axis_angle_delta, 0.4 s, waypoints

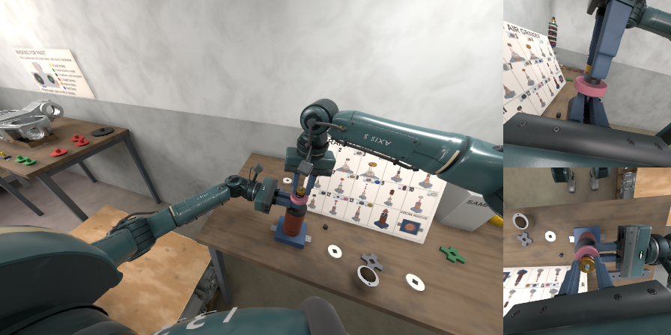R 476 7 224, 0 0 -100, -14 99 0, 26. L 477 8 167, -2 -100 0, -100 2 0, 11. Base. Camera 111 28 558, 75 26 -61, 33 -95 0

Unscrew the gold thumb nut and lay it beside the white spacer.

right position: 0.0 0.0 0.1; rotation: 0.00 0.00 1.00 37.6; gripper: 4.1
left position: 0.0 0.1 0.0; rotation: 0.90 -0.42 -0.07 0.2; gripper: 0.0
base: 0.0 0.0 0.0
